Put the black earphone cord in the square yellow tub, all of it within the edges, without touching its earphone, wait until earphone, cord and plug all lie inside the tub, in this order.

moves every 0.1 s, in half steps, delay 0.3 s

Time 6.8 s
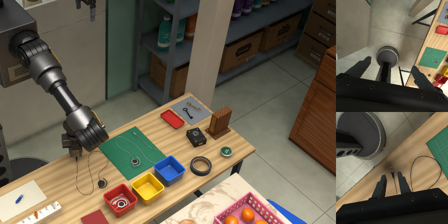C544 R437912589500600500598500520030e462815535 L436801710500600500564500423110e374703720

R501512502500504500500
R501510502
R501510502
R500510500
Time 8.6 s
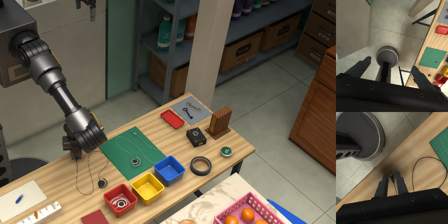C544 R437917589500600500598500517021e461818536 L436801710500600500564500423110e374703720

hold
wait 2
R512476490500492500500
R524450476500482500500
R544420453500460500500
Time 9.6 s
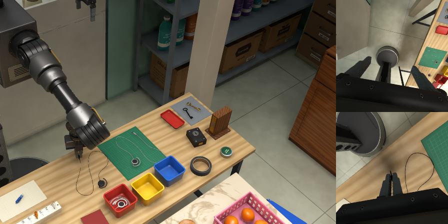C544 R442907584500600500594500533006e464805532 L436801710500600500564500423110e374703720

R562376430500426500500
R555368435500420500500
R546362439500416500500
R540354446500410500500
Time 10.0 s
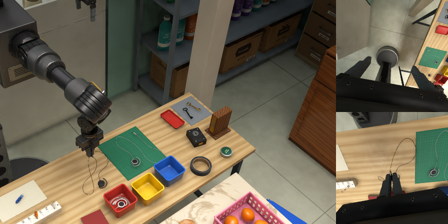C544 R457881567500600500565500576006e464762528 L436801710500600500564500423110e374703720

R531352452501408497500
R524354463505408488500
R518360471509412476500
R509394482511434474500e356474476
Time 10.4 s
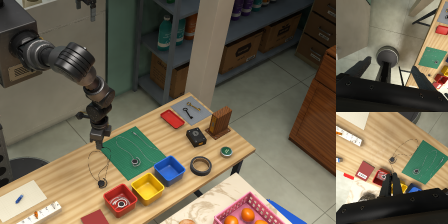C544 R468851554500600500506500600006e448725534 L436801710500600500564500423110e374703720

R503430491509454476500e368538432
R504448492505464477500e384584411
R508450491505466477500e400602416
R506448494505466477500e422602432
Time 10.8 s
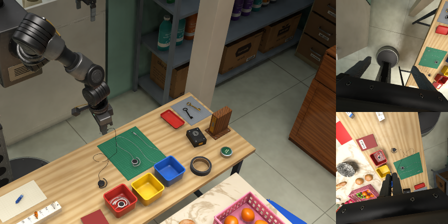C544 R472822548513599508447500585006e418709535 L436801710500600500564500423110e374703720

R506430500501458470500e430616438
R503412503498450459500e438626448
R501400502497444451500e448620462
R501380502492438440500e463608474
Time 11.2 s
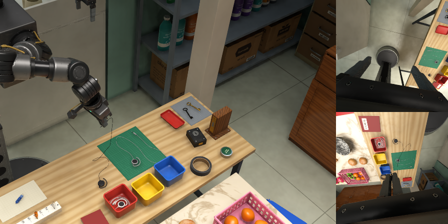C544 R473812546525595517429506570006e394729518 L436801709500600500564500423110e374703720

R504362505484434429500e475592481
R505352509480438422500e482572489
R502352512480448422500e505562490
R499360511494470433500e517560488
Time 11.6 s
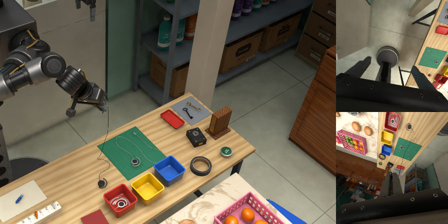C544 R473788547549581532414540533006e382754509 L435801710500600500564500423110e374703720

R499374509510490451500e520542490
R501398504514500471500
R503416501511502482500
R503428503507500487500e530480497
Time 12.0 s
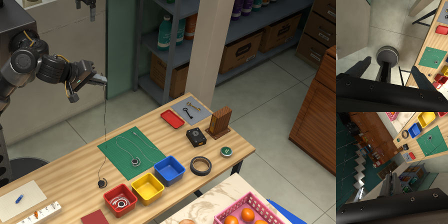C544 R473757548572551546443582498006e381768507 L436801710500600500564500423110e374703720

R504430505504500492500e535468497
R511434503505500494500
R520436498
R534436494503500495500
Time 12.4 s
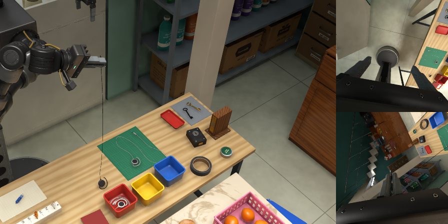C544 R472738548579535550457590505006e385767506 L436801710500600500564500423110e374703720

R546436494503502495500
R553440494503502495500
R554446491503500495500
R556458491503500495500
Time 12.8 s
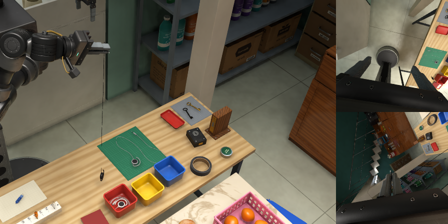C544 R477723548580532551460591506006e389756507 L436801710500600500564500423110e374703720

R554474491
R554488491
R553496490
R552500492
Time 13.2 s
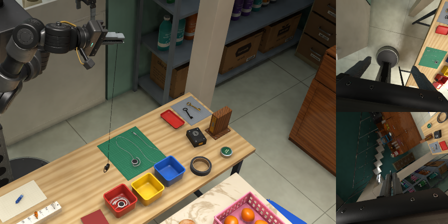C544 R487713547581529551462592508006e396745510 L436801710500600500564500423110e374703720

R554500491
R554500491
R552500492
R552500492
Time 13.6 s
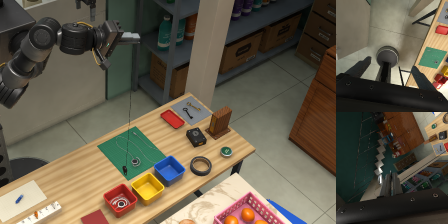C544 R499710545581528551463593508006e404741511 L436801710500600500564500423110e374703720

R552500492
R552498492
R546500492
R534500496
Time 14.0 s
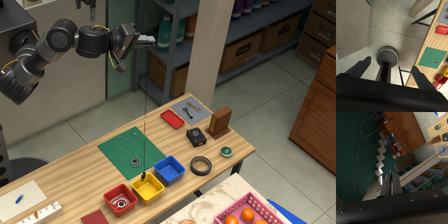C544 R512710542581528551463592508006e411737513 L436801710500600500564500423110e374703720

R520498496
R508496498
R500498500
hold
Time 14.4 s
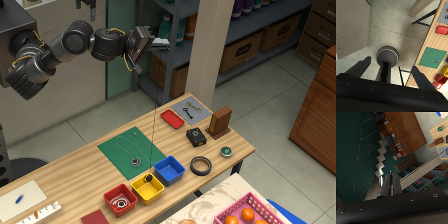C544 R522711541581528551463593508006e418734516 L436801710500600500564500423110e374703720

hold
hold
hold
hold
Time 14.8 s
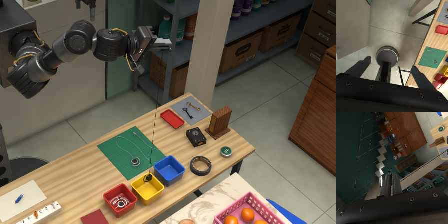C544 R523710541582528551463593508006e419734516 L436801710500600500564500423110e374703720

hold
hold
hold
hold
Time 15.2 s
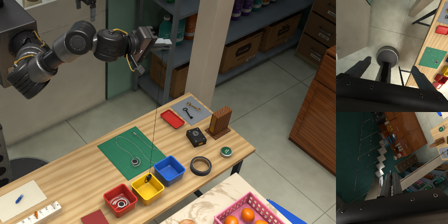C544 R523710541582528551463593508006e419734516 L436801710500600500564500423110e374703720

hold
hold
hold
hold
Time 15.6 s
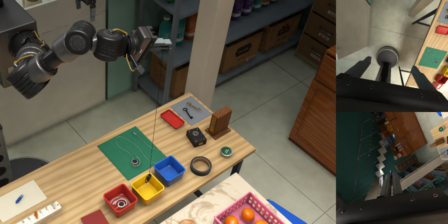C544 R523710541582528551463593509006e419734516 L436801710500600500564500423110e374703720

hold
hold
hold
hold
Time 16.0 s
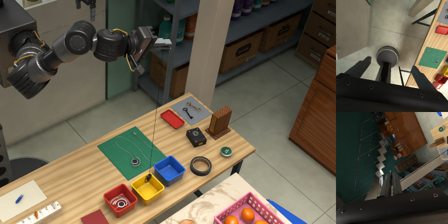C544 R523710541582528551463593509006e419734516 L436801710500600500564500423110e374703720

hold
R499500503502494499500
R501504502504488499500
R503508503504480499500
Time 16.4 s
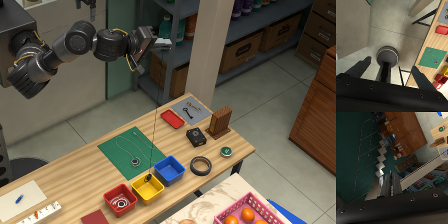C544 R523710541582528551463593508006e419734516 L436801710500600500564500423110e374703720

R505510503505474496500e514498504
R506510505505472496500e514496506
R502510506505472496500e521496506
R502510506505472496500e527498506
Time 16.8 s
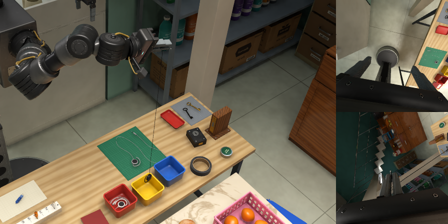C544 R523711541577526558463593507006e421735516 L436801710500600500564500423110e374703720

R502510508505472496500e532500509
R504510507506472498500e537502511
R504510507506470498500e539506511
R502510508505470496500
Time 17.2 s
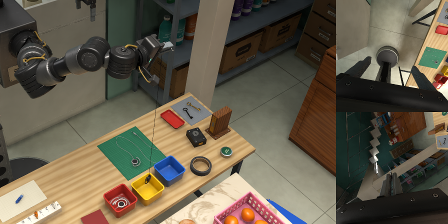C544 R524713542563522574465593503006e425734517 L436801710500600500564500423110e374703720

R502510506505474496500
R502508506504478499500
R499504504504484499500
R499500503502492499500
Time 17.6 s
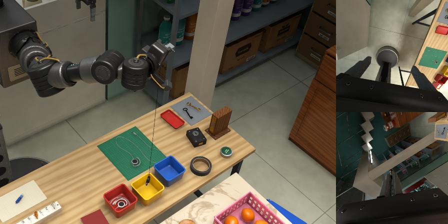C544 R525716543546518587466594499006e433735520 L436801710500600500564500423110e374703720

R499500503
hold
hold
R498498501
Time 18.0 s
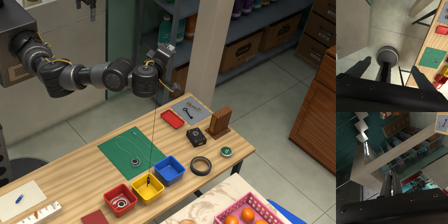C544 R525717544535515592467594497006e440737522 L436802710500600500564500423110e374703720

hold
hold
hold
R498498501
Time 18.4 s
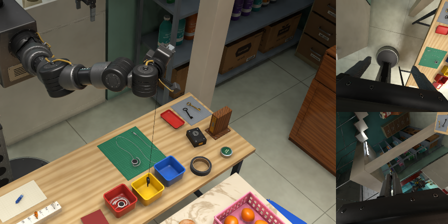C544 R525717544535515592467594497006e440737522 L436801710500600500564500423110e374703720

hold
hold
hold
hold
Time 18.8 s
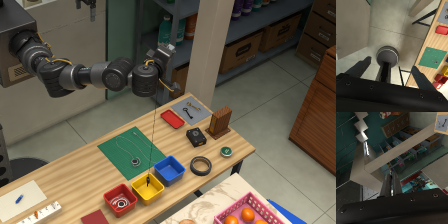C544 R525717544535516592467594497006e440737522 L436801710500600500564500423110e374703720

hold
hold
R500512500e495516489
R500528500500498500500e491526484
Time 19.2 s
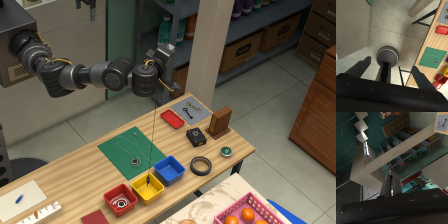C544 R525717544535516592467594497006e440736522 L436801710500600500564500423110e374703720

R500544500e487532479
R501554497e482534476
R500566500501500502500e480538475
R500570500
